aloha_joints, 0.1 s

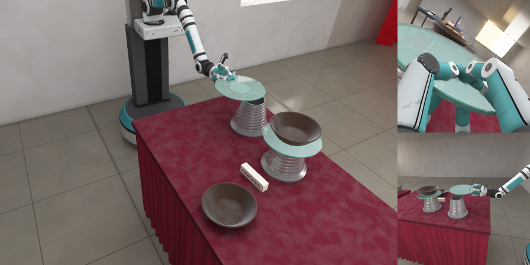R joints -4 64 71 0 -55 109, 954 65 230, 98 7 17, 12 -94 -32, 9, tips 0 -13 142, 4 -3 138, 8 6 141, -10 10 142, -14 0 142. Torso joints 625. Base. Camera 2032 -693 945, -68 38 -63, 45 89 5
[-0.071, 1.116, 1.246, -0.003, -0.961, 1.903, 0.06, 0.000, -0.013, 0.142, 0.004, -0.003, 0.138, 0.008, 0.006, 0.141, -0.010, 0.010, 0.142, -0.014, 0.000, 0.142, 0.625, 0.000, 0.000, 0.000]

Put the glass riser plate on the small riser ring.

[-0.072, 1.125, 1.237, -0.003, -0.982, 1.903, 0.08, 0.000, 0.007, 0.127, -0.017, 0.005, 0.119, -0.011, -0.015, 0.117, 0.011, -0.015, 0.116, 0.017, 0.005, 0.116, 0.625, 0.000, 0.000, 0.000]
